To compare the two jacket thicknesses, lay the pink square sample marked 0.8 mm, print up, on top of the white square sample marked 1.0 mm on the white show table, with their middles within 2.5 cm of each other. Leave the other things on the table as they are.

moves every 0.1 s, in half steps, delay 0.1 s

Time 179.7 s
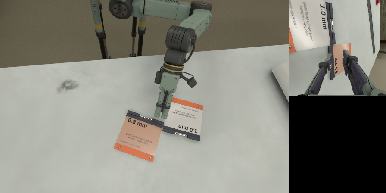C567 R529635296491575434474435429030e573626409

R495514489525500497500
R493520487531500496500
R493522489535500496500
R495522489535500496500
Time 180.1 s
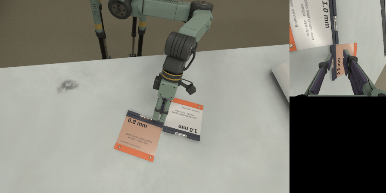C567 R528639293493588452472452417030e569618398

R495522489535500496500
R497522492533500496500
R497524492533500494500
R497524492533500496500
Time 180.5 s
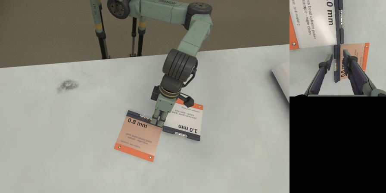C567 R527644291496597476470476407030e562612386

R499522494529500497500
R500520498519500496500
R498520500506500497490
R500518500
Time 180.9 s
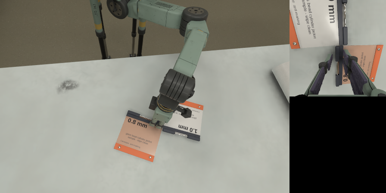C567 R527649291498600491470491405030e558612378

R502510500
R502506500500500500500
hold
R500506500500500500490
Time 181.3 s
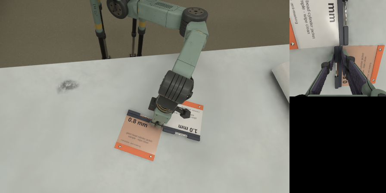C567 R527650291498600490470490405021e558612378

R500506500500500500490
R500506500500500500481
R500506498
hold
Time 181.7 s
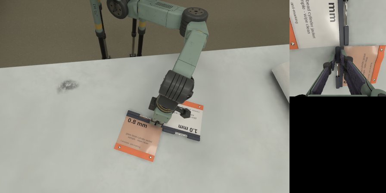C567 R527650291497599490470490405013e558613379

hold
hold
hold
R500488500496500500500
